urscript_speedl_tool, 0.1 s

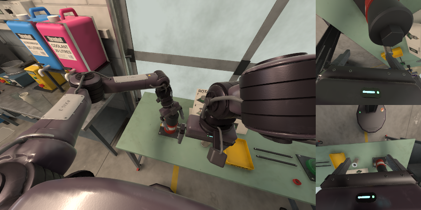R 132 348 138, 0 100 0, -97 0 25, 110. L 100 539 343, 36 86 -37, 81 -9 57, 110. Base. Camera 1612, 0 74 67, 100 0 0

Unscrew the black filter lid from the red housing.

speedl(in_tool([0.012, 0.018, -0.004, 0.00, 0.00, 0.00]), a=5) # right
rq_move(0) # right
speedl(in_tool([0.043, 0.039, -0.045, 0.29, 0.63, 0.88]), a=5) # left
rq_move(0) # left
set_base([0.000, 0.000, 0.00])
